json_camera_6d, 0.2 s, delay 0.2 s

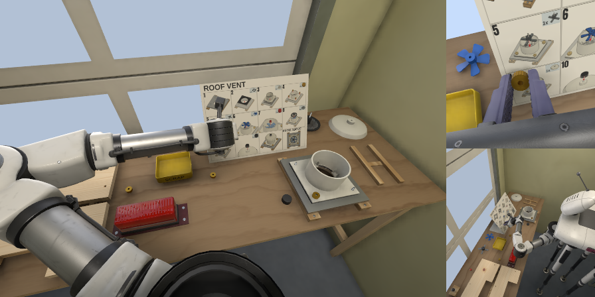R -22 -52 658, -6 -9 99, 99 -16 4, 20. Base. Camera 605, 0 -68 -73
{"arm": {"position": [-0.022, -0.052, 0.658], "rotation": [-0.158, -0.983, -0.097, 0.986, -0.163, 0.041], "gripper": 0.020}, "base": [0.000, 0.000, 0.000]}

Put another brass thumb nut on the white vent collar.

{"arm": {"position": [0.075, -0.037, 0.656], "rotation": [-0.590, -0.795, 0.142, 0.806, -0.571, 0.158], "gripper": 0.010}, "base": [0.000, 0.000, 0.000]}
